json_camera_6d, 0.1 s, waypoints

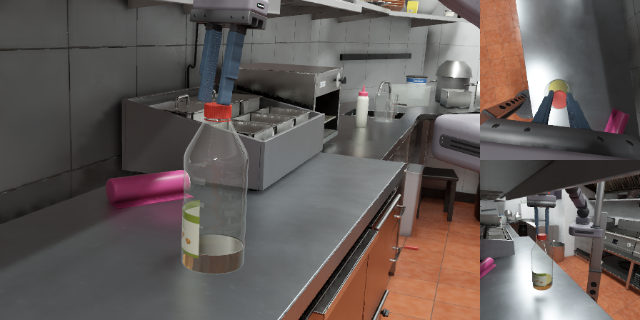R -42 -106 980, -17 98 8, -76 -18 62, 32. Camera 414, 4 -97 -22
{"arm": {"position": [-0.042, -0.106, 0.980], "rotation": [-0.627, -0.044, -0.777, -0.760, -0.181, 0.624], "gripper": 0.032}}

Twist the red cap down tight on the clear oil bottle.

{"arm": {"position": [-0.045, -0.088, 0.986], "rotation": [-0.728, -0.045, -0.684, -0.668, -0.179, 0.722], "gripper": 0.032}}
